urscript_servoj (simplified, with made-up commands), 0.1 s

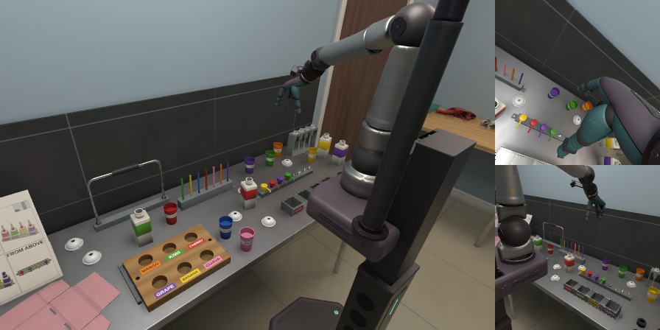R joints 94 -1 79 112 18 33 -28, 486 -72 441, 0 0 -100, 100 0 0, 96, tips 15 -12 123, 23 106 124, 6 106 125, -10 40 66, -21 39 60. Torso joints 816. Base. Camera -284 753 828, 66 -54 -52, -61 -79 5
servoj([1.6440, -0.0107, 1.3715, 1.9619, 0.3158, 0.5768, -0.4817])
rq_move(0)
set_thumb([0.015, -0.012, 0.123])
set_index([0.023, 0.106, 0.124])
set_middle([0.006, 0.106, 0.125])
set_ring([-0.010, 0.040, 0.066])
set_little([-0.021, 0.039, 0.060])
set_torso([0.816])
set_base([0.000, 0.000, 0.0000])

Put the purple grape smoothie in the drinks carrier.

servoj([1.6432, -0.0143, 1.3715, 1.9620, 0.3196, 0.5773, -0.4822])
set_middle([0.005, 0.106, 0.125])
set_little([-0.020, 0.038, 0.060])
set_base([0.005, -0.019, 0.0421])
